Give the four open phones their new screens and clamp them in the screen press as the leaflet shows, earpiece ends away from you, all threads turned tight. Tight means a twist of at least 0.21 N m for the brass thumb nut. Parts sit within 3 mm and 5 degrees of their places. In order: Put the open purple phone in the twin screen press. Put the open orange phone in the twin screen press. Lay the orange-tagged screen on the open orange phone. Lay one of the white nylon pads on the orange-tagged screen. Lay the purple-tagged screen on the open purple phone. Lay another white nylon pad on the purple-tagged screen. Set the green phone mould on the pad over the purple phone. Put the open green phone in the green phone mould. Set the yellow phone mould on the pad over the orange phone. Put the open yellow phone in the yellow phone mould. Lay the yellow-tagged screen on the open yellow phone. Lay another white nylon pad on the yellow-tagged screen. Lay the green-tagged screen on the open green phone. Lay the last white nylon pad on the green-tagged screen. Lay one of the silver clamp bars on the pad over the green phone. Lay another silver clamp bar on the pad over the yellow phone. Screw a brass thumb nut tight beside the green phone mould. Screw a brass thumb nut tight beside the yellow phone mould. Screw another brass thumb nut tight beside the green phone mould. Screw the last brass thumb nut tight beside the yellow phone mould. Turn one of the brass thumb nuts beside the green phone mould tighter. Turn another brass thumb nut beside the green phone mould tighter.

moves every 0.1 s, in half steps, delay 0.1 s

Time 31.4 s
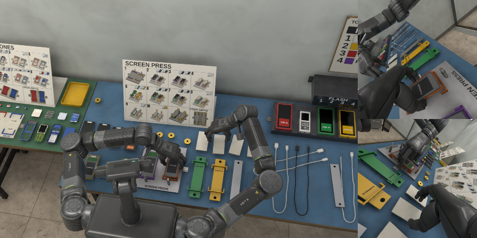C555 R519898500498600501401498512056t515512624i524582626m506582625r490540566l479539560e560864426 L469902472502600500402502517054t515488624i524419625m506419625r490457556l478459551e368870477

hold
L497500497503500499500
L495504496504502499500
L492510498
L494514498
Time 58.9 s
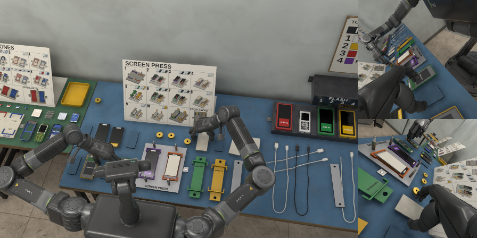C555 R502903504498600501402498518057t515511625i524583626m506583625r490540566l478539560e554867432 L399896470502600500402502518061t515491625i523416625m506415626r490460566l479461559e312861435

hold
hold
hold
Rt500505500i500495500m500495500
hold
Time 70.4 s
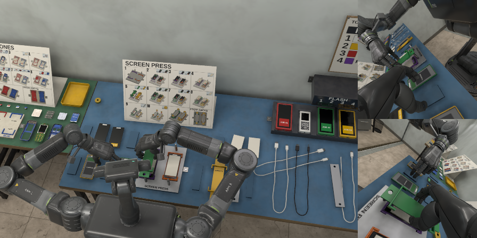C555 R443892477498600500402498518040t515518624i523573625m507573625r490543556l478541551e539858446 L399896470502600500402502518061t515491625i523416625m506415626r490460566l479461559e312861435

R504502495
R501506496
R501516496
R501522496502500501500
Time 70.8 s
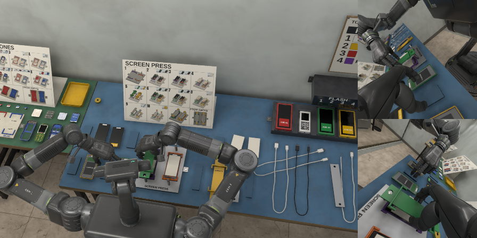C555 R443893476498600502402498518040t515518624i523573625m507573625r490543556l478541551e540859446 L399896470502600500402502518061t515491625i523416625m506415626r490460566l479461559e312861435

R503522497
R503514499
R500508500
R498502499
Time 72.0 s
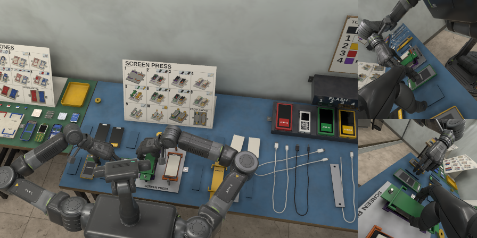C555 R443898477498600503402497518040t515518624i523573625m507573625r490543556l478541551e540862445 L399896470502600500402502518061t515491625i523416625m506415626r490460566l479461559e312861435

R499498496
R502498494
R506498495
R507498498
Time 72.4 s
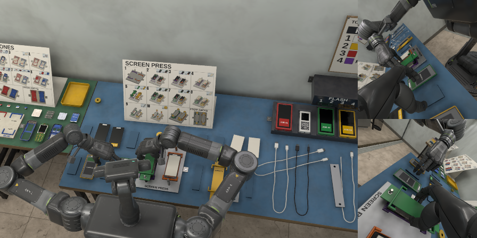C555 R443898476498600503402497518040t515518624i523573625m507573625r490543556l478541551e540862445 L399896470502600500402502518061t515491625i523416625m506415626r490460566l479461559e312861435

R504498499
R500500500
hold
R501502498
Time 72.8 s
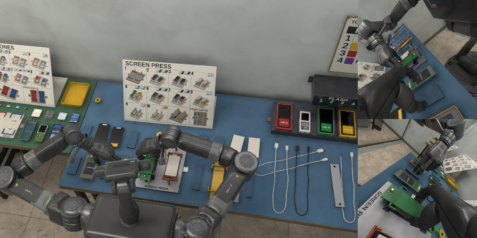C555 R443898476498600503402497518040t515518624i523573625m507573625r490543556l478541551e540862445 L399896470502600500402502518061t515491625i523416625m506415626r490460566l479461559e312861435

hold
hold
hold
R501506498
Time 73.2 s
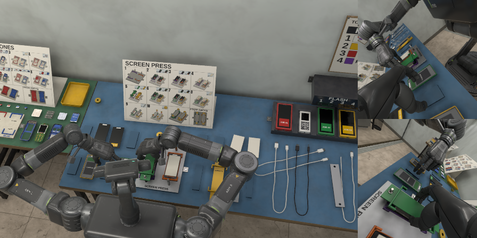C555 R443899476498600503402497518040t515518624i523573625m507573625r490543556l478541551e540862445 L399896470502600500402502518061t515491625i523416625m506415626r490460566l479461559e312861435

R501512498
R501514496
R501508496
hold
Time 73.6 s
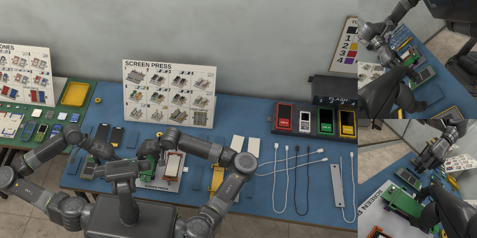C555 R443901476498600503402497518040t515518624i523573625m507573625r490543556l478541551e540863445 L399896470502600500402502518061t515491625i523416625m506415626r490460566l479461559e312861435

hold
hold
Rt500505500i500498500m500497500
Rt501500500i500499500m500499500
Rt500499500i500501500m500501500
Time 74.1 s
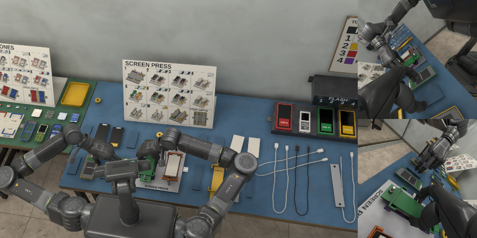C555 R443901476498600503402497518040t515518624i523573625m507573625r490543556l478541551e540864445 L399896470502600500402502518061t515491625i523416625m506415626r490460566l479461559e312861435

R503496499t500499500i500502500m500502500
R503482499t500499500i500503500m500503500 L505498497
R505468497t500498500i500503500m500503500e502476501 L510498495
R523460493t500497500i500504500m500504500r500499502l500499501 L514498494
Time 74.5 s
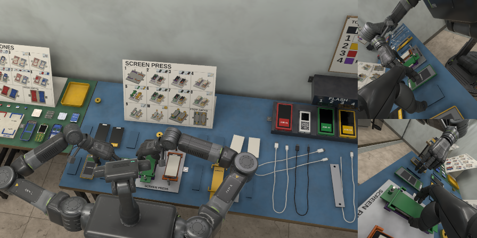C555 R443900476498600503402497518044t515516625i524575625m507575626r490543556l478541551e540863445 L399896470502600500402502518061t515491625i523416625m506415626r490460566l479461559e312861435

R549464484r500499504l500499503 L516496495
R581474475t500499500r500497505l501497504 L519498493
R602488469i500501500r500499506l501499506 L521498492
R613496466498500499500l500500504 L523498493e510498516
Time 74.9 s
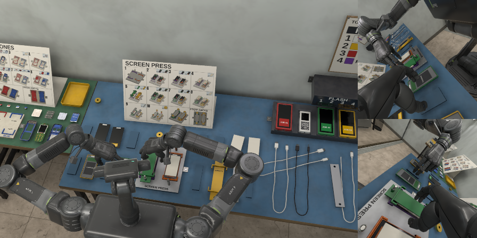C555 R451894474498600503402497518050t515514625i524579625m507579626r490541559l478540554e547860441 L402896470502600500402502518061t515491625i523416625m506415626r490460566l479461559e314862437

R613498466r500500504l500500502 L526498491e508496515
R615498467l500500502 L528498492
R615500467498498499500r500500502 L528500492
R615500467 L528500492
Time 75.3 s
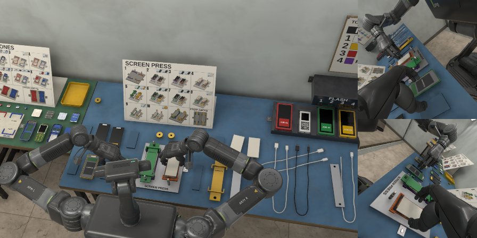C555 R472894468498600503402497518051t515514625i524579625m507579626r490540565l478539558e562861424 L406896468502600500402502518061t515491625i523416625m506415626r490460566l479461559e315862440

R615498467496500501500r500500501e550494400 L526500491
R615498467e541490402 L523500493
R613498466e535490402 L519502493
R611502467e527490406 L516504495
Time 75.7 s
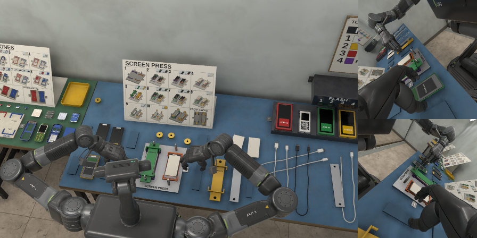C555 R494894462497600501402497518051t515514625i524579625m507579626r490540566l478539559e572861405 L411896467502600500402502518061t515491625i523416625m506415626r490460566l479461559e318863444

R604508469 L512504495
R580518477498498499500 L508504496
R549526484 L503506497
R521520492
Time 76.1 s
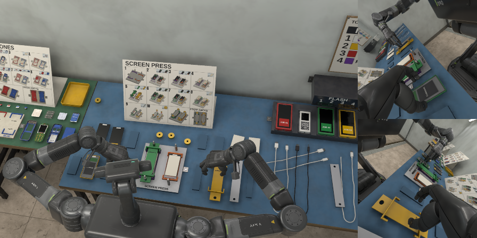C555 R514895457497600501402497518051t515514625i524579625m507579626r490540566l478539559e576859389 L414897467502600500402502518061t515491625i523416625m506415626r490460566l479461559e319864446

hold
R500500500
hold
hold
hold
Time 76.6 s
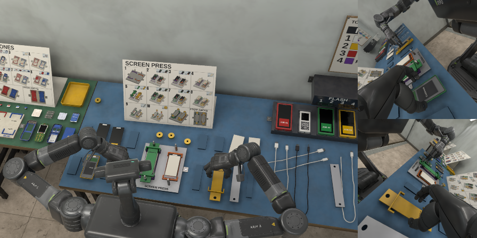C555 R517898456497600500402497517051t515514625i524579625m507579626r490540566l478539559e576860387 L414898466502600500402502518061t515491625i523416625m506415626r490460566l479461559e319864446

hold
R496498499 L498500499
hold
hold
L498498499
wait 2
R498520499 L500518500
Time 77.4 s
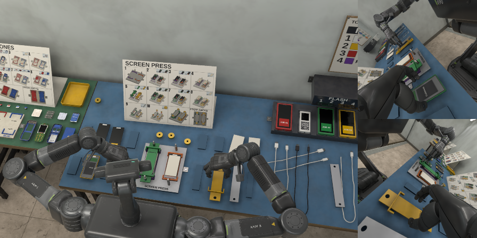C555 R516898456497600500402497517051t515514625i524579625m507579626r490540566l478539559e576860387 L414898467502600500402502518061t515491625i523416625m506415626r490460566l479461559e319864446

R498538499501502498500 L499536502
R498546499 L499544502
R501534498 L498534499
R501520498 L499520497
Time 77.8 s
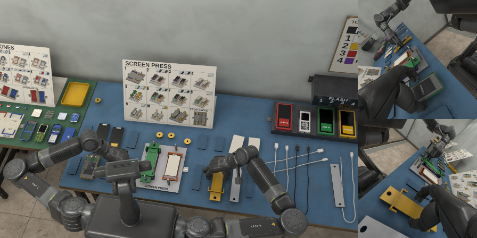C555 R516905456498600500402498518051t515514625i524579625m507579626r490540566l478539559e576861387 L414904467502600500402502518061t515491625i523416625m506415626r490460566l479461559e319866445

hold
hold
hold
Rt500505500i500495500m500494500 Lt500496500i500505501m500505500
hold
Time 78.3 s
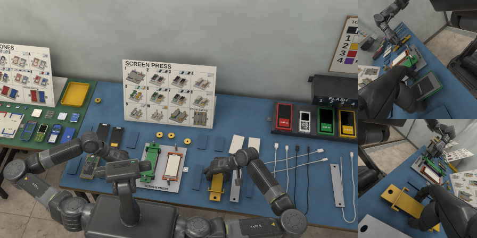C555 R516907456498600501402498518050t515514625i524579625m507579626r490540566l478539559e576861386 L414906467502600500402502518061t515491625i523416625m506415626r490460566l479461559e319867445

Rt500505500i500495500m500494500 Lt500496500i500505500m500505500
Rt500505500i500495500m500499500 Lt500499500i500500499m500501500
Rt500499500i500495500 Lt501494499i500501499m500502499r500500499l500500499
Rt500503500i500499500m500497499 Lt501491499i500503500m500504499r500500497l500500497
Rt500507498i500498499m500495498r500500498l501500499 Ll501500497
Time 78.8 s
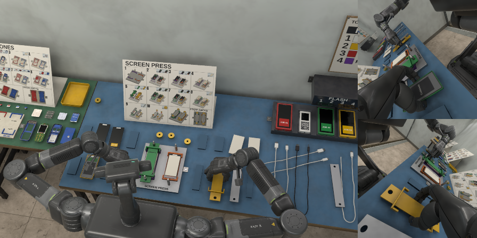C555 R516907456498600501402498518041t515518625i524574626m507575626r490540566l478539559e576861386 L414906467502600500402502518056t515490625i524419625m506419626r490460566l479461559e319867445

Rt500510498i500497499m500495498r500500497l501500497 Lt500491500i500506500m500506499r500500497
R498492499t500510498i499496499m499495499 L500492500r500500497l501499498
R498482499r500500497l501500497 L498482499l500500498
R498460499t501509499r500500497 L496466501i499504500m500505499r499500497l500500498
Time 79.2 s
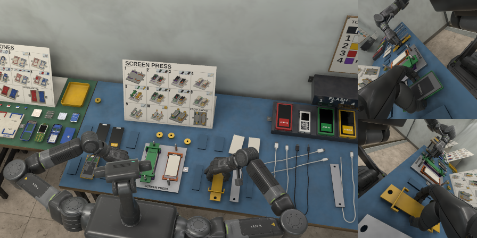C555 R516907456498600501402498518040t515518624i524574625m507573625r490540564l479539557e576861386 L414906467502600500402502518054t515488624i524419625m506419625r491460562l479461556e319867445

R494438500r500500497l500500498 L487452500t500490499r499500497l500500498
R475424507 L468448503
R440426517t500509499r500500497l500500498 L441458509r500499498l500499498
R408446528e481494588 L427476511
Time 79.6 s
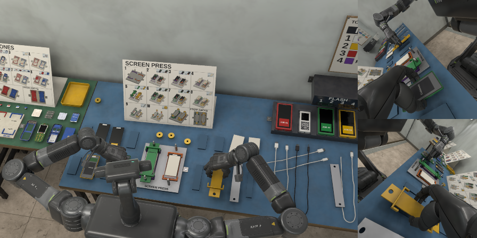C555 R515897457498600501402498518040t516518624i523574625m506573625r490540560l479539554e576860388 L412898467502600500402502518054t515488625i523419626m506419625r490460558l479460553e318864444

R388472536e475496599 L434490511
R383490539r500501498l500501499 L456496507r500499499l500499499
R381498538
R383498539
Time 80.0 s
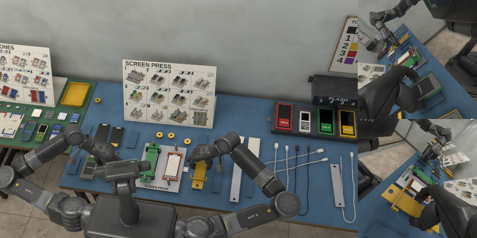C555 R496890463499600500402499518040t515518624i523574625m506573625r491540558l479540553e571859406 L400896469502600500402502518054t515488625i523419626m506419625r490459557l478459552e312861435

R383498539r499501499l500501499 Lr500498499l500499499
R399502534e444496585
R421508524e456496562
R452510512r500502499l500501499
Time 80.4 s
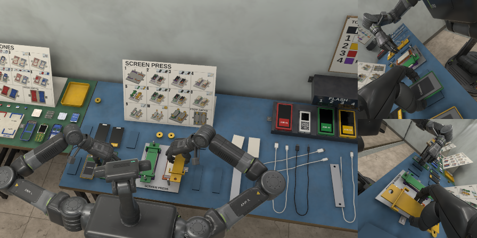C555 R474890470499600500402499518040t515518624i523574625m506573625r490541557l478541551e561860426 L399896470502600500402502518054t515488625i523419626m506419625r490457556l478458551e312861435

R480506504
hold
hold
hold
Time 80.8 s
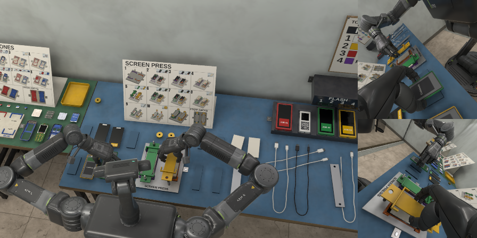C555 R467892472498600500402498518040t515518624i523574625m506573625r490543556l478542550e557860431 L399896470502600500402502518054t515488625i523419626m506419625r490457556l478458551e312861435

hold
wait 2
R505498497
hold
hold
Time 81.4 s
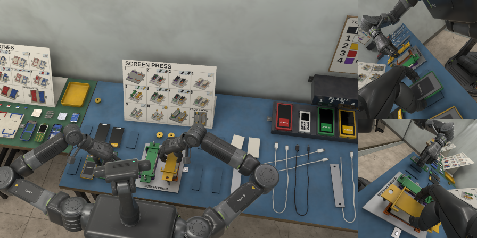C555 R468892472498600501402498518040t515518624i523574625m506573625r490543556l478542550e557860430 L399896470502600500402502518054t515488625i523419626m506419625r490457556l478458551e312861435

hold
R499498497502498501500t499509499m501495499
R497498495504496499500
R499500496
R501506496
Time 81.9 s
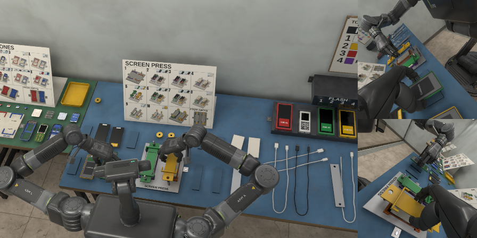C555 R468892472498600501402498518040t515518624i523573625m506573626r490543556l478542550e557860430 L399896470502600500402502518054t515488625i523419626m506419625r490457556l478458551e312861435

R501516498
R501522498
R501522498
R501516498
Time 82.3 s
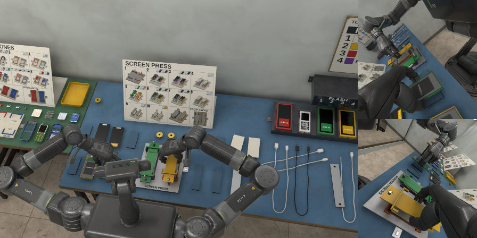C555 R468895472499600502401498516040t514518624i523573625m507573626r490543556l478542550e557861430 L399896470502600500402502518054t515488625i523419626m506419625r490457556l478458551e312861435

R499508497
R499502497
R499500496
R502500494500498500500
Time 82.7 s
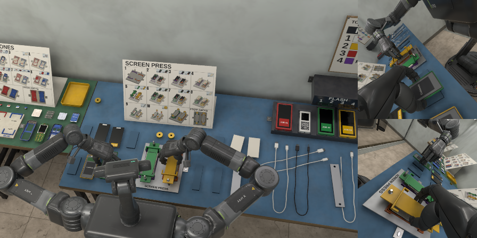C555 R467897472499600502401498517040t514518624i523573625m507573626r490543556l478542550e557862430 L399896470502600500402502518054t515488625i523419626m506419625r490457556l478458551e312861435

R506500495
R506498500
R504498501t501510499m499495499
R499498502
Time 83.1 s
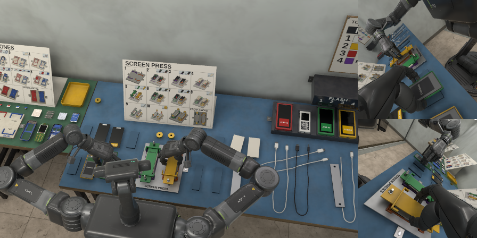C555 R468898472499600502401498516040t515518625i523573625m507573626r490543556l478542550e558863429 L399896470502600500402502518054t515488625i523419626m506419625r490457556l478458551e312861435

hold
R496498499
R499498496
R502500494
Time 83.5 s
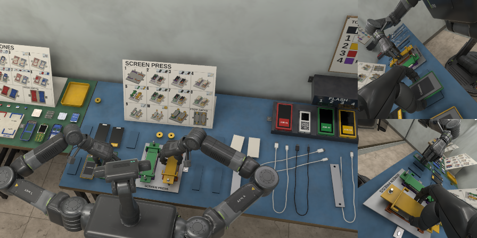C555 R467898472499600502401498516040t515518625i523573625m506573626r490543556l478542550e557863430 L399896470502600500402502518054t515488625i523419626m506419625r490457556l478458551e312861435

hold
R505500497
R503498499
R500498500
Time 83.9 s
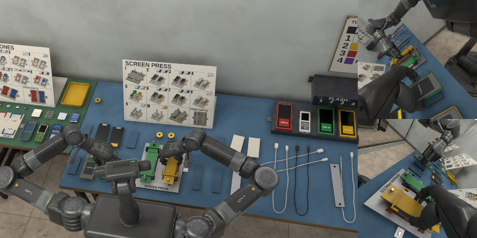C555 R468898472499600502401498516040t515518625i523573625m506573626r490543556l478542550e557863429 L399896470502600500402502518054t515488625i523419626m506419625r490457556l478458551e312861435

R498500499
R501502498
R501502498
hold
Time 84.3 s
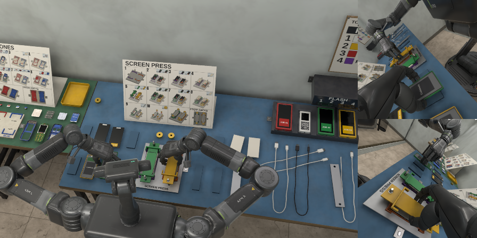C555 R468899472499600502401498516040t515518625i523573625m506573626r490543556l478542550e557863430 L399896470502600500402502518054t515488625i523419626m506419625r490457556l478458551e312861435

hold
hold
R501504498
R501510498
R501512498
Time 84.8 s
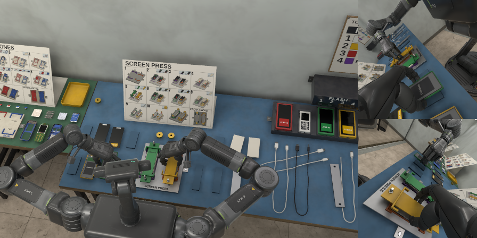C555 R468899472499600502401498516040t515518625i523573625m506573626r490543556l478542550e557863430 L399896470502600500402502518054t515488625i523419626m506419625r490457556l478458551e312861435

R501508498
R501504498t499509498
hold
hold
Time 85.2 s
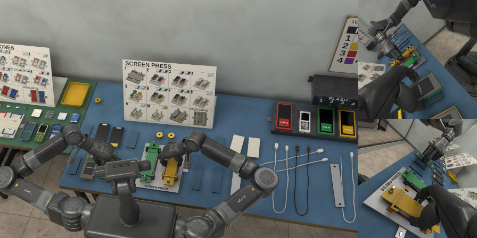C555 R468901472499600502401498516040t515518625i523573625m506573626r490543556l478542550e557864429 L399896470502600500402502518054t515488625i523419626m506419625r490457556l478458551e312861435

Rt500505500i500498500m500497499
R501498498500502500500t500500501i501500500m500500501
Rt500499500i500501500m500501500
R501496496500500500500t500499500i500502500m500502500 L503494497
